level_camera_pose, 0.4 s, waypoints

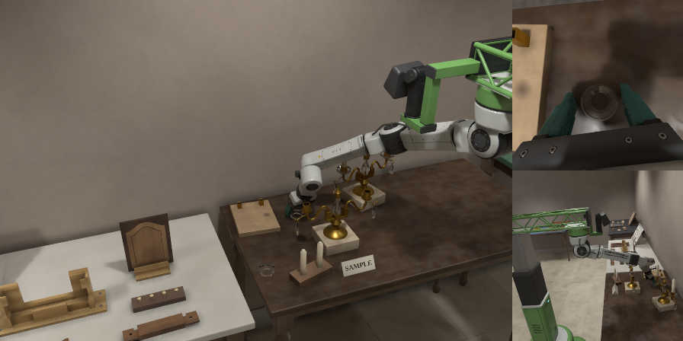R 130 1142 1678, -21 89 42, 90 0 44, 68. Base. Camera 1947, -1 49 87, 100 3 0
R532786670479589542590500544068 B500500500

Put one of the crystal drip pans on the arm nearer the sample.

R533787670479588542590500544065
